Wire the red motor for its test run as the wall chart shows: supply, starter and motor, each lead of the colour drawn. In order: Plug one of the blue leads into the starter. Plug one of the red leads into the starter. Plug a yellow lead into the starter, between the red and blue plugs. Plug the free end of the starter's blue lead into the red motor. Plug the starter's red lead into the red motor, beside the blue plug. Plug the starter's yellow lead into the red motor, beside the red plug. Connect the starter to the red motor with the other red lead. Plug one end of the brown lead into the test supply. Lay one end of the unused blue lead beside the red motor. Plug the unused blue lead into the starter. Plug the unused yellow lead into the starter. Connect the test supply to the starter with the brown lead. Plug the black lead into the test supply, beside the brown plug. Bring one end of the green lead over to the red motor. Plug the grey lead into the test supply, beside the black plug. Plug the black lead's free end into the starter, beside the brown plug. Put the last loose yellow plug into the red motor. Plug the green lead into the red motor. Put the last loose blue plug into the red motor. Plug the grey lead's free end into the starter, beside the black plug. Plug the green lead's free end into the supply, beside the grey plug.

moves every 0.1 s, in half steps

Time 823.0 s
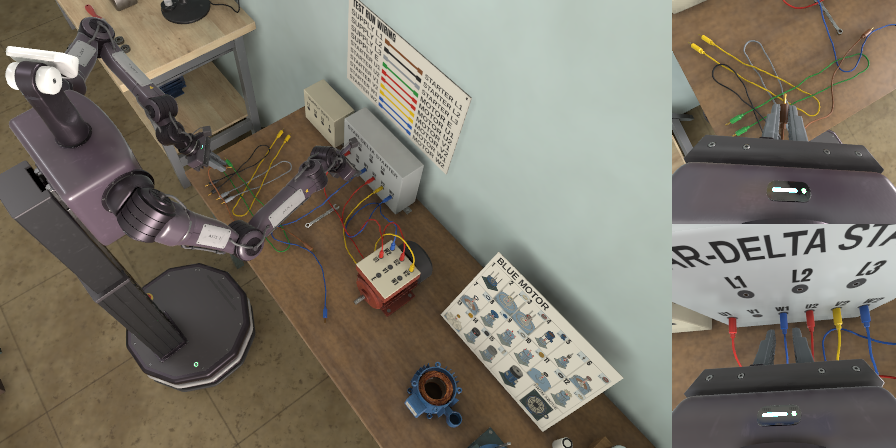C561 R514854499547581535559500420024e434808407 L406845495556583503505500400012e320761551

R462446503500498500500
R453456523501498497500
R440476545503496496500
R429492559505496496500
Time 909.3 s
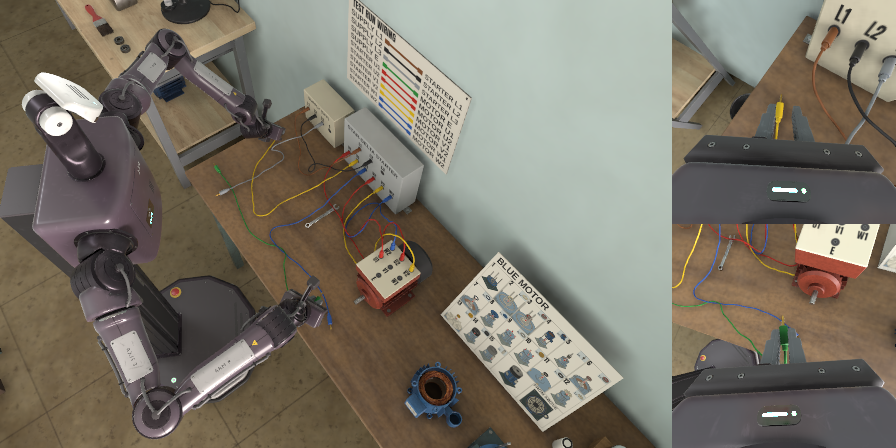C561 R485832375528583549586500449011e409773293 L445871557529575559589501455023e374762540

L495534512
L499528507
L500520504e517510494
L499512503e515506495
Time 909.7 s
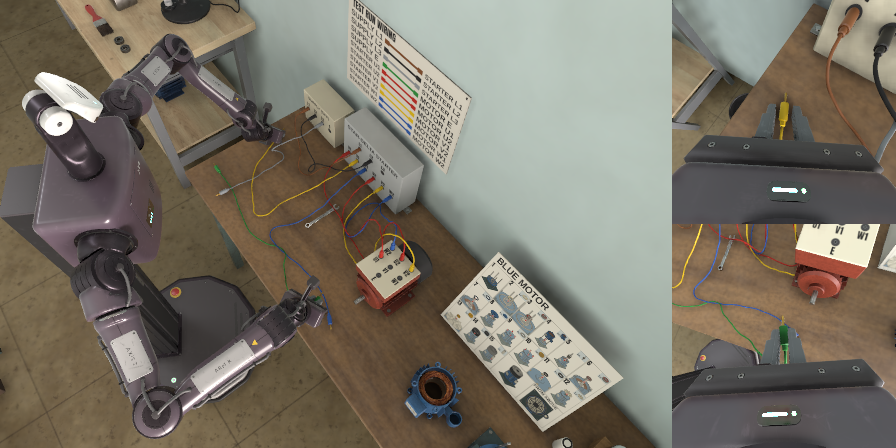C561 R485832375528583549586500449011e409773293 L445878559529575559589501455023e377765538

L500504500499500498500e510502497
hold
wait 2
L497498499500500500477
hold
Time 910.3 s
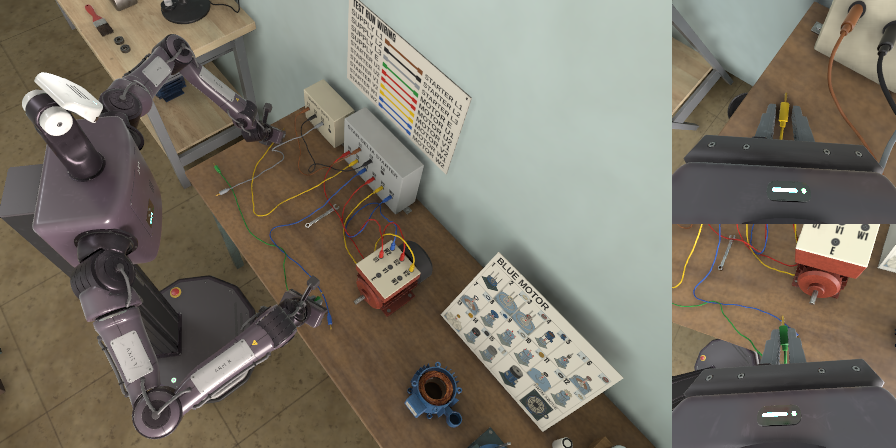C561 R485832375528583549586500449011e409773293 L445879560530575559589500455023e378765538

hold
hold
hold
hold
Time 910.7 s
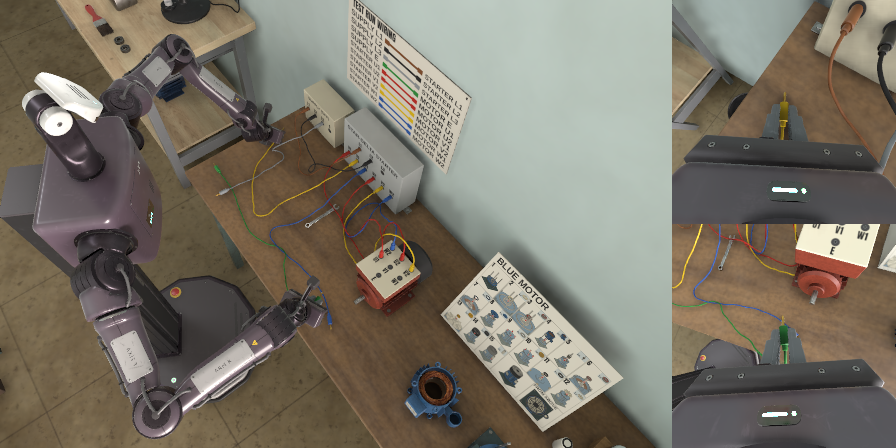C561 R485832375528583549586500449011e409773293 L445879560530575559589500455011e378765538

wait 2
L499496498
L500488496
L501476493501502502500
L503462487502504504500
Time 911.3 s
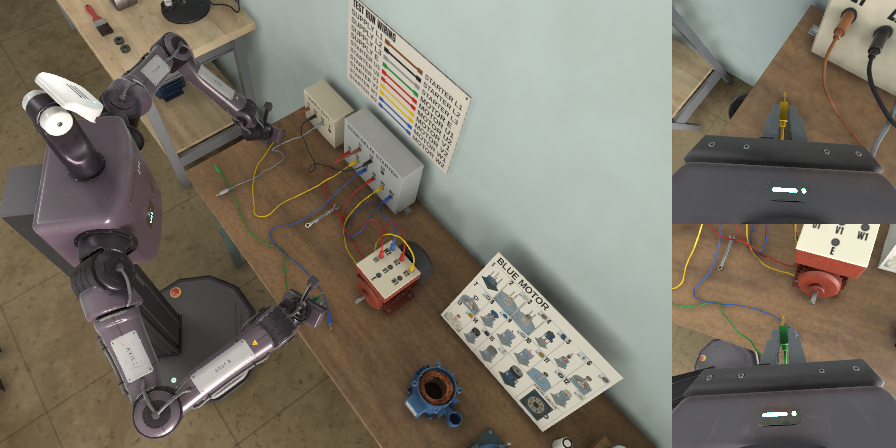C561 R485832375528583549586500449011e409773293 L445876558530575559589501454011e377764539

L508446485504510507500
L515432481507518514500
L523424478511530522500
L527424473513540527500
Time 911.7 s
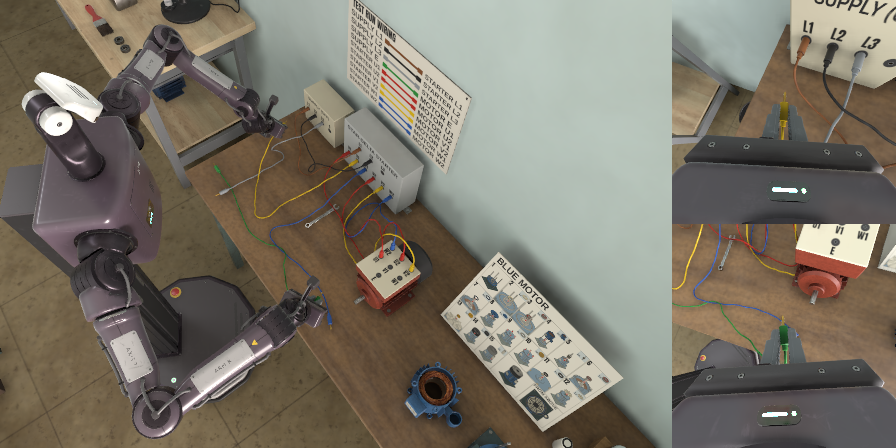C561 R485832375528583549586500449011e409773293 L449863555530576558581512442011e373759540

L532428466515548531500
L533434459516554532500e512480501
L531440454517556530500e513478500
L532444451516556528500e513486498
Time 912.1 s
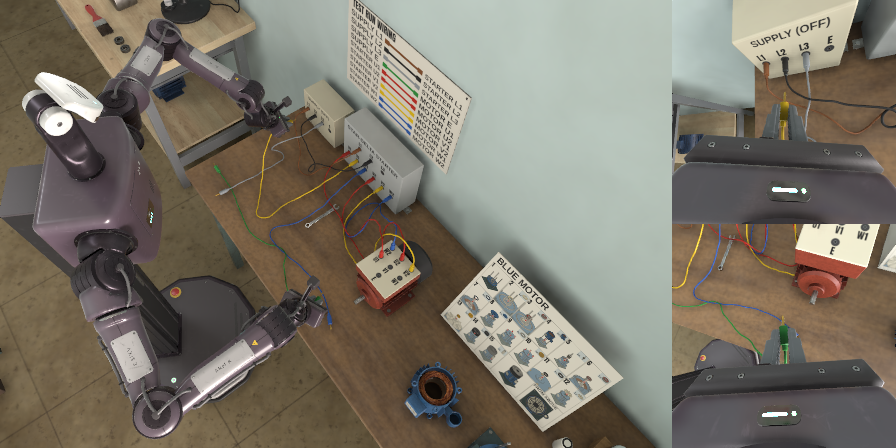C561 R485832375528583549586500449011e409773293 L457847545536577553540538417011e373754541

L531446449516556528500e514490497
L533446448517556525500e518488496
L533444448519556524500e522486496
L531444449520556523500
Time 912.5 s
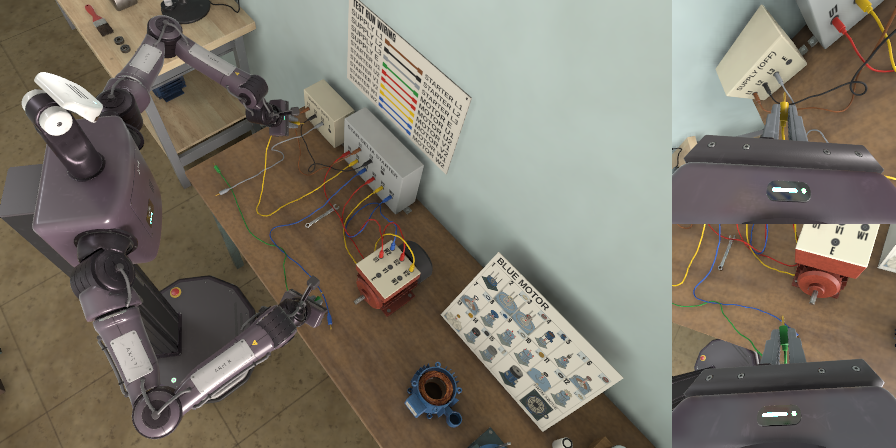C561 R485832375528583549586500449011e408772293 L465835533543578546493554416011e375751541

L531446449522556523500
L531446449521556521500
L533444448523558520500
L532444451525556519500
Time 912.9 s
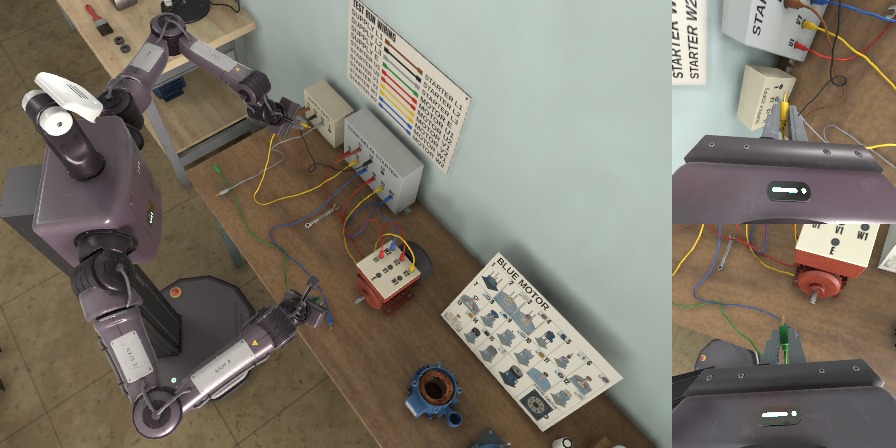C561 R485832375528583549586500449011e408772293 L472823522549577540451562439011e380748540

L531446449527556518500
L531444449526556516500e530478489
L531444449528556515500e530474488
L531444449529556515500e533476486
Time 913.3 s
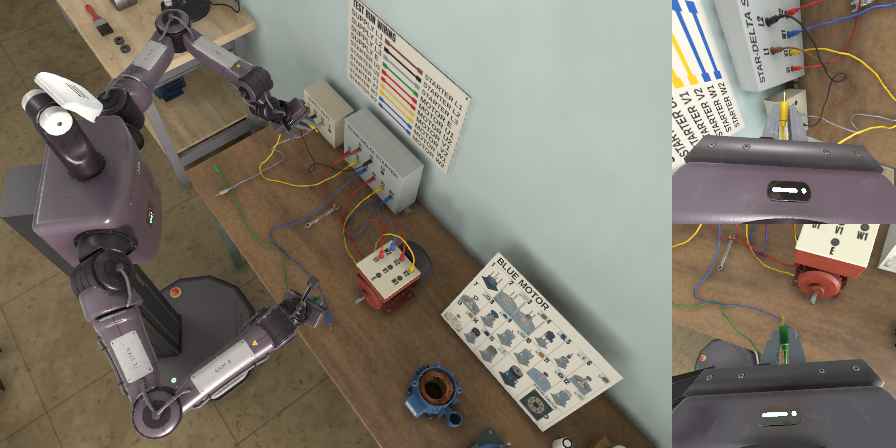C561 R485832375528582549586500449011e408772293 L480810511555576533425563481011e386743538

L531446449529556513500e529474486
L529446450530556512500
L531442449531556509500
L531444449533554508500
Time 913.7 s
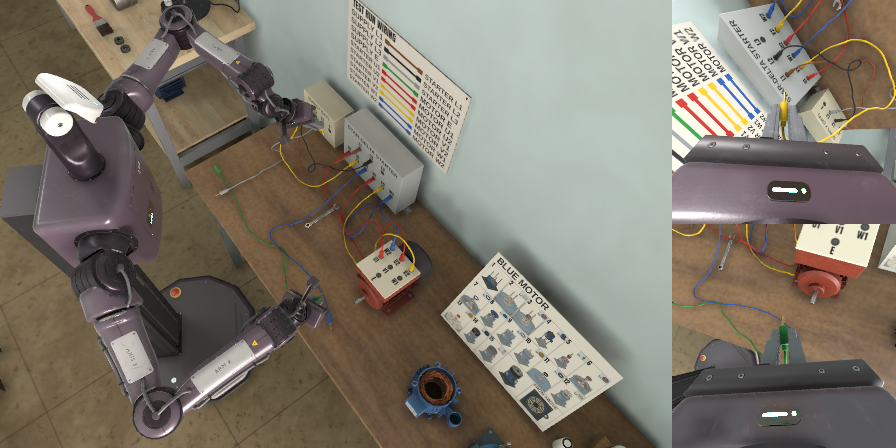C561 R485832375528583549586500449011e408773293 L487798500562574526422555529011e391738535

L529444450535554507500
L529444450535554507500
L531444449536554505500
L531444449538554504500
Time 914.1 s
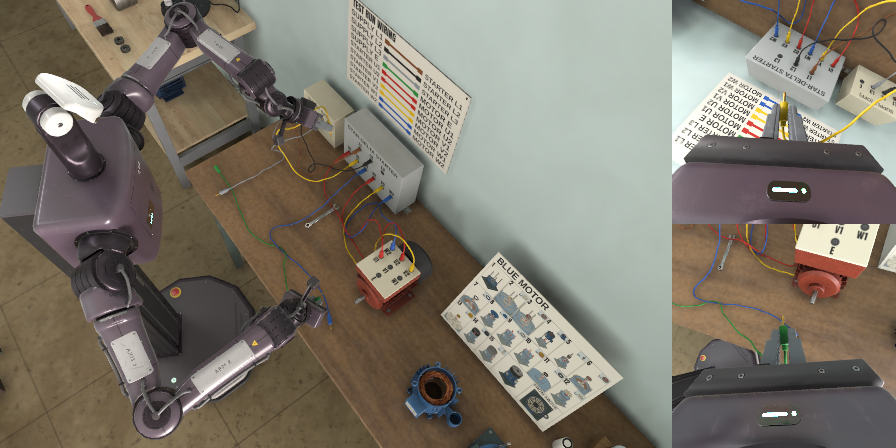C561 R485832375528582549586500449011e408773293 L494786488567571519441537572011e397733531

L529444450538552504500e525464474
L529444450537550502500
L527448455536548500500
L523454460533542499500
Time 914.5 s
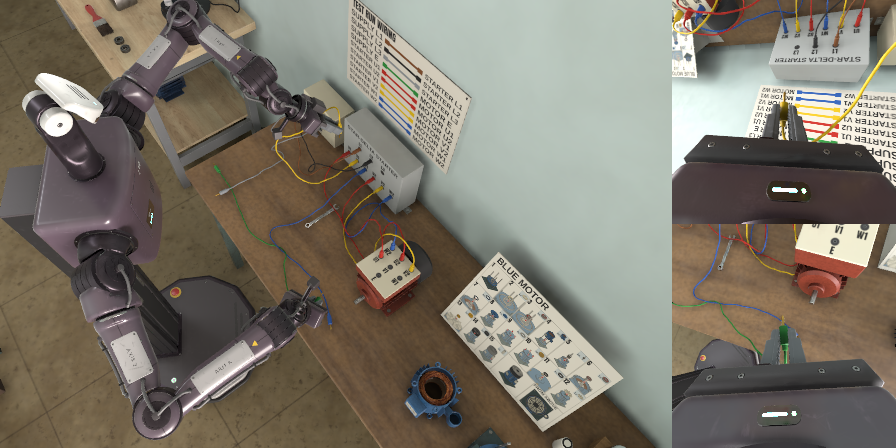C561 R485832375528582549586500449011e408772293 L501775478572568513473511595011e402726525

L517462472526532498500
L510476480517520498500
L504486489509512500500
hold
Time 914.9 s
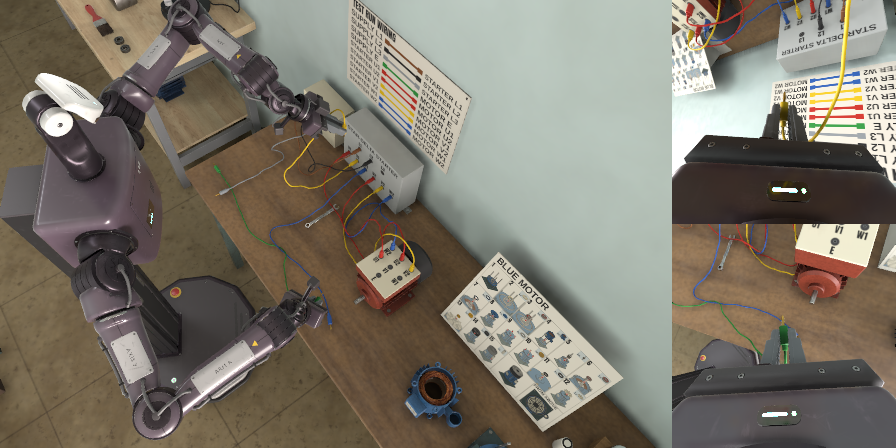C561 R485832375528582549586500449011e408772293 L503770473574567510487500599011e404723523

L498498501
hold
hold
hold
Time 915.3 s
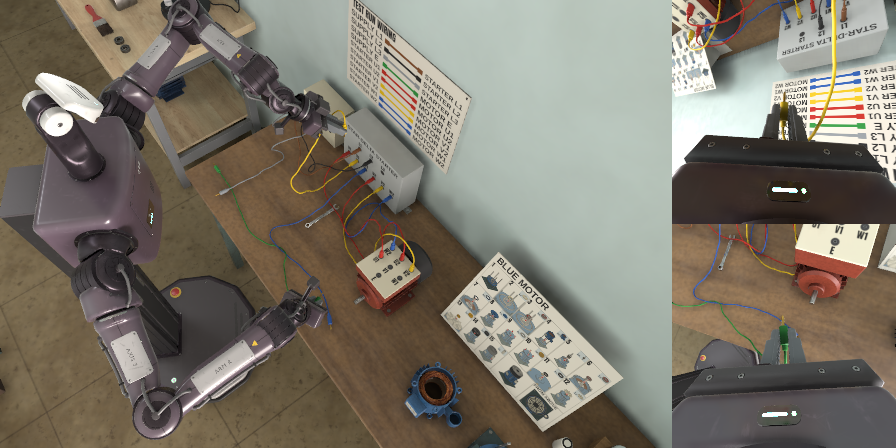C561 R485832375528582549586500449011e408772293 L504770473574567510486500599011e404723523

hold
L495500503
hold
hold
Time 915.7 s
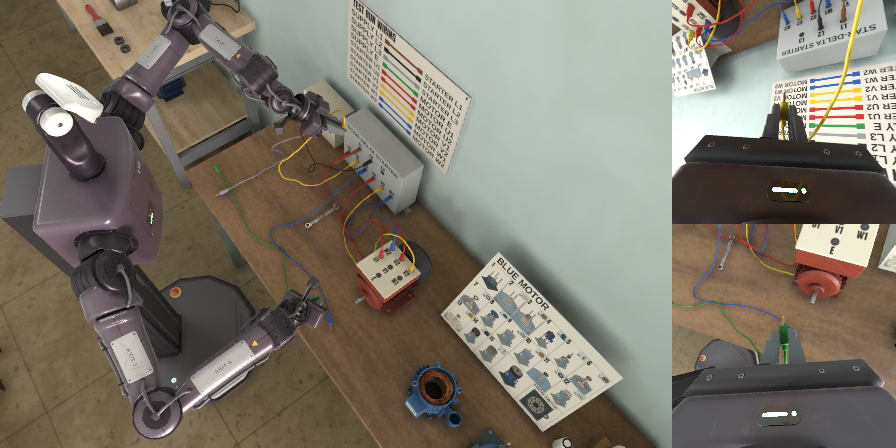C561 R485832375528582549586500449011e408772293 L503770474574567510486500599011e404723523

hold
hold
B501498501
B504490506
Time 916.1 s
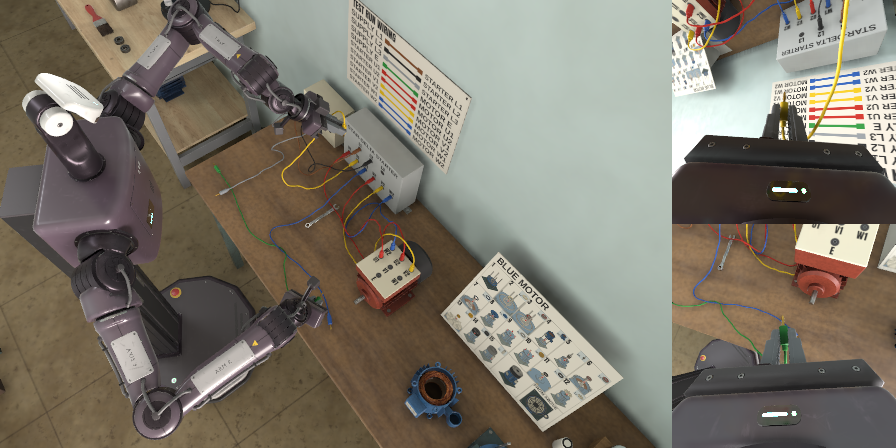C561 R486832375528583549586500450011e409772292 L503770474574567510486500599011e404723523

B508479513
B513469520
B518460525
B521453530
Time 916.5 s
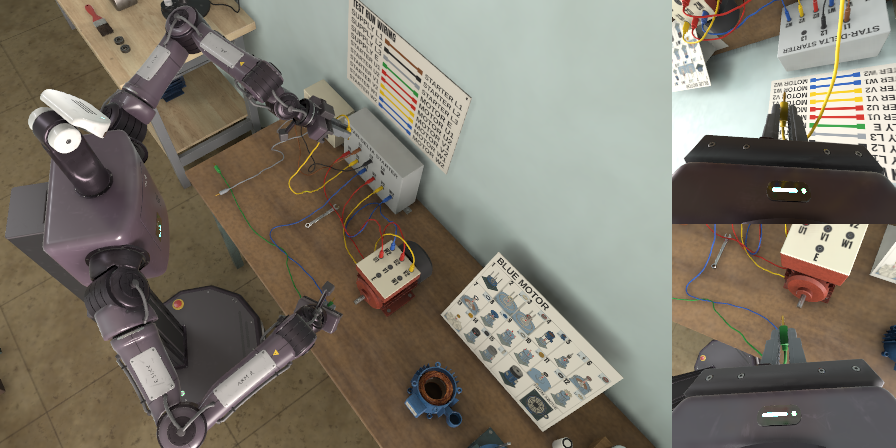C561 R496832370525583551589500455011e423773284 L507770470573567515480501598011e405723513

B523448533
B523447534
B523447534
B522450533
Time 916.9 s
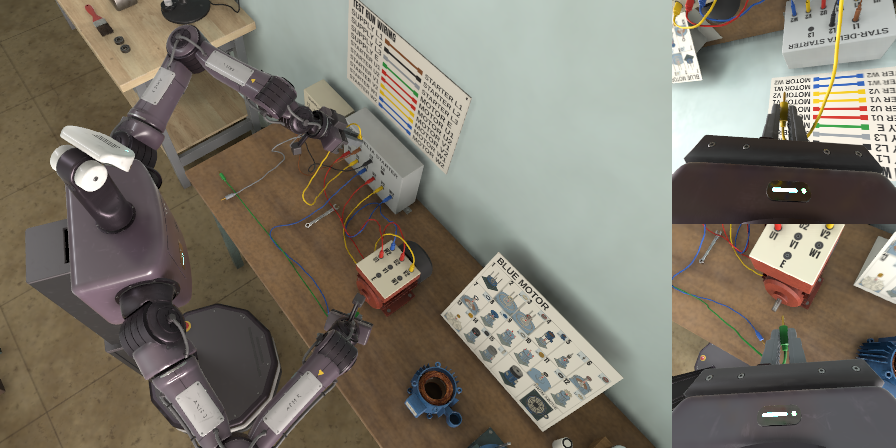C561 R514833363519582553594500465011e449772271 L514770464571567523469500595011e407723497

B520455529
B517462524
B513470519
B508481513
